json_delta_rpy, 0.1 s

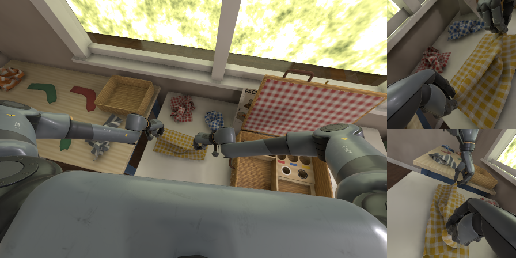R 386 3 830, -19 8 -98, 44 90 -1, 0, tips 18 51 119, 24 57 124, 6 53 124, -14 43 56. L 443 249 835, -19 11 -98, -82 53 22, 0, tips 18 -42 122, 24 -58 125, 6 -56 124, -14 -42 56. Base. Head 6 63. Camera 114 6 1600, 45 5 -89, 10 -99 0

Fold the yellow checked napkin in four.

{"right": {"position": {"x": 6.5, "y": -0.4, "z": -3.3}, "rotation": {"roll": -0.5, "pitch": 0.4, "yaw": 0.2}}, "left": {"position": {"x": 5.9, "y": -0.5, "z": -4.7}, "rotation": {"roll": 0.3, "pitch": 0.5, "yaw": 0.0}}}
